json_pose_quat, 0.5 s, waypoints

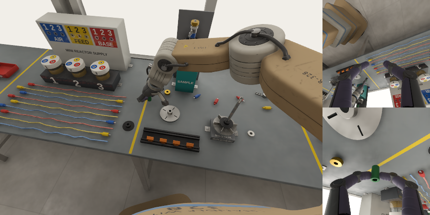R 560 -75 38, 40 15 -90, -36 93 0, 14, tips 0 -18 129, 0 13 130. L 337 310 269, 18 -19 -97, 71 70 0, 33, tips 0 25 146, 0 -25 147. Base. Head -14 52. Camera 93 -16 566, 60 -15 -79, -24 -97 0
{"right": {"position": [0.560, -0.075, 0.038], "rotation": [0.215, -0.180, 0.959, 0.039], "gripper": 0.014, "thumb": [0.000, -0.018, 0.129], "index": [0.000, 0.013, 0.130]}, "left": {"position": [0.337, 0.310, 0.269], "rotation": [0.121, 0.382, 0.915, -0.051], "gripper": 0.033, "thumb": [0.000, 0.025, 0.146], "index": [0.000, -0.025, 0.147]}, "base": [0.000, 0.000, 0.000], "head": [-0.245, 0.906]}

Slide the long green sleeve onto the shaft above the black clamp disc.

{"right": {"position": [0.489, -0.157, 0.123], "rotation": [0.209, -0.239, 0.947, 0.053], "gripper": 0.000, "thumb": [0.000, -0.013, 0.127], "index": [0.000, 0.005, 0.127]}, "left": {"gripper": 0.034}, "head": [-0.246, 0.903]}
